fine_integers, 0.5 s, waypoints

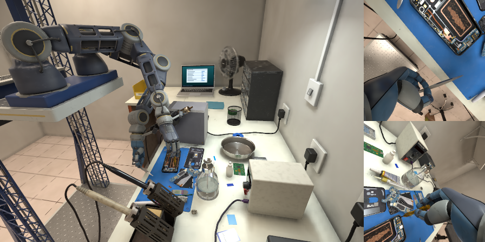R 645 -98 98, 1 -13 -99, 55 -83 12, 0, tips 16 33 103, 21 46 105, 5 45 105, -9 32 50. L 484 -117 24, 15 -94 -32, 10 -30 95, 0, tips 15 -31 90, 17 -43 92, 6 -37 58, -8 -34 51. Camera 813 -630 516, -21 87 -45, 98 20 -6
64479,-9801,9762,28866,8597,-426,31,1575,3265,10328,2065,4612,10512,488,4501,10524,-853,3205,4960,48449,-11669,2379,18822,1995,694,0,1495,-3102,9033,1660,-4255,9181,558,-3666,5771,-845,-3423,5092

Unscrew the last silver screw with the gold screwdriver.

64564,-9851,9564,24047,18043,259,0,1399,4397,9884,1856,3893,10232,468,3867,10172,-854,3197,4958,48457,-11663,2382,18824,1995,694,0,1527,-3297,8939,1622,-4054,9084,556,-3660,5826,-847,-3425,5083
